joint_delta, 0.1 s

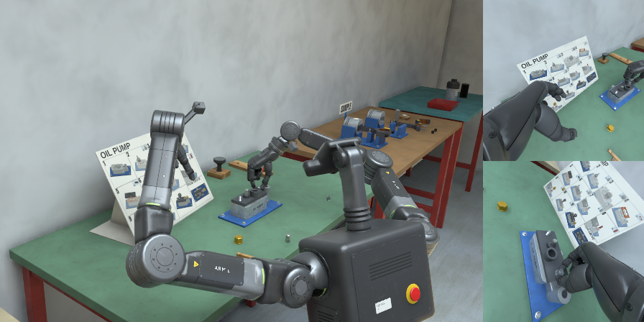R joints 129 25 -87 68 117 -73 -24, 637 -45 81, 0 -1 -100, 35 94 -1, 1, tips 15 35 124, 16 59 126, 6 44 73, -10 40 65, -21 40 58. L joints 3 109 69 97 115 -89 52, 458 332 259, 8 -50 -86, -99 -17 1, 70, tips 15 -4 125, 24 -89 126, 6 -89 126, -10 -40 66, -22 -39 60. Torso joints 78. Base. Camera -636 844 714, 80 -51 -33, -52 -85 5

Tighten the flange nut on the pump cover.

R568527411617387586840499t501512496i501487496m500500497r500500497l500500498 L499499499501499501500501t500501500i500500500m500500500r500500500l501499500 T501 B500500500
